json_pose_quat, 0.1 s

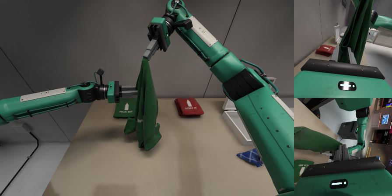R 568 -1 1358, -64 50 -58, -46 35 82, 2. L 590 56 1190, 19 -98 -8, -98 -19 -1, 25. Base. Head 0 38. Camera 143 1 1497, 79 0 -62, 0 -100 0
{"right": {"position": [0.568, -0.001, 1.358], "rotation": [0.200, 0.391, -0.797, -0.414], "gripper": 0.002}, "left": {"position": [0.590, 0.056, 1.190], "rotation": [0.428, 0.565, -0.471, 0.525], "gripper": 0.025}, "base": [0.000, 0.000, 0.000], "head": [-0.001, 0.662]}

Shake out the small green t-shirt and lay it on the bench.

{"right": {"gripper": 0.003}, "head": [0.000, 0.663]}
